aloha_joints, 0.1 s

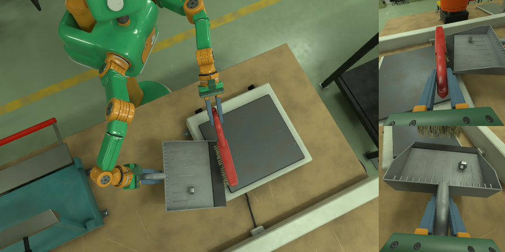R joints 135 35 104 69 -103 -92 60, 351 -462 996, 62 28 -73, 41 -91 -1, 22. L joints 107 -9 -89 57 -89 43 17, 480 -210 1061, 46 -68 -57, -83 -56 0, 22. Torso joints 742. Camera 485 -509 2048, -9 24 -97, 94 34 0
[1.864, -0.164, -1.561, 0.990, -1.548, 0.751, 0.288, 0.27, 2.352, 0.615, 1.812, 1.200, -1.795, -1.609, 1.042, 0.27, 0.742]

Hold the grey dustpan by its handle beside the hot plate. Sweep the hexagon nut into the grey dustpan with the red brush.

[1.904, -0.174, -1.625, 0.972, -1.631, 0.750, 0.471, 0.00, 2.431, 0.672, 1.675, 1.280, -1.773, -1.612, 1.008, 0.01, 0.743]
